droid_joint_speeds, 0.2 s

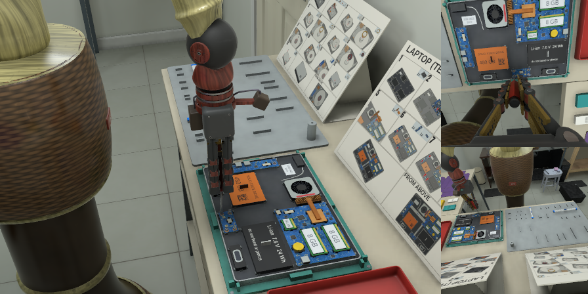R joints 33 20 44 96 0 20 144, 434 -263 956, 0 0 -100, 4 -100 0, 16. Torso joints 409. Camera 383 -1005 1539, 6 82 -56, 99 -10 -5

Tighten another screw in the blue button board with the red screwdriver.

[0.03, -0.03, -0.02, 0.02, 0.11, 0.06, 0.87, 1.00, 0.000]
